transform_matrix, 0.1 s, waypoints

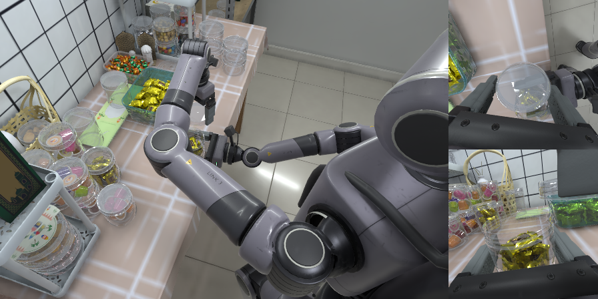R 523 240 55, 64 77 -1, 77 -64 1, 85. L 568 179 133, 0 -1 -100, -93 -36 0, 88. Camera -3 435 765, 51 -33 -79, -48 -88 6
right matrix: 0.001 0.770 0.638 0.523 0.010 -0.638 0.770 0.240 1.000 0.006 -0.008 0.055; gripper: 0.085
left matrix: 0.358 -0.934 0.005 0.568 -0.934 -0.358 -0.005 0.179 0.007 -0.003 -1.000 0.133; gripper: 0.088

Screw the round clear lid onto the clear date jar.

right matrix: 0.002 0.770 0.638 0.523 0.010 -0.638 0.770 0.241 1.000 0.005 -0.009 0.055; gripper: 0.075
left matrix: 0.314 -0.949 -0.001 0.522 -0.949 -0.314 -0.004 0.221 0.004 0.002 -1.000 0.131; gripper: 0.078
